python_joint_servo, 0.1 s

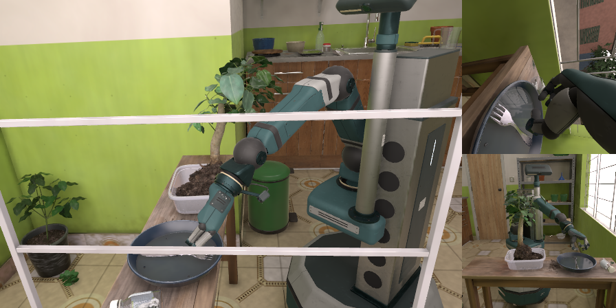R joints -91 28 85 13 -46, 63 701 65, 42 39 -82, -58 81 9, 10, tips 17 29 106, 18 65 107, 6 43 74. Torso joints 218. Camera -433 998 509, 71 -60 -38, -66 -75 -4
arm.servo_j([-1.585, 0.497, 1.484, 0.234, -0.795])
arm.gripper.move(0.010)
arm.move_thumb(0.017, 0.029, 0.106)
arm.move_index(0.018, 0.065, 0.107)
arm.move_middle(0.006, 0.043, 0.074)
torso.move(0.218)

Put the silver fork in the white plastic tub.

arm.servo_j([-1.559, 0.511, 1.496, 0.222, -0.764])
arm.gripper.move(0.011)
arm.move_thumb(0.018, 0.029, 0.106)
arm.move_middle(0.006, 0.043, 0.075)
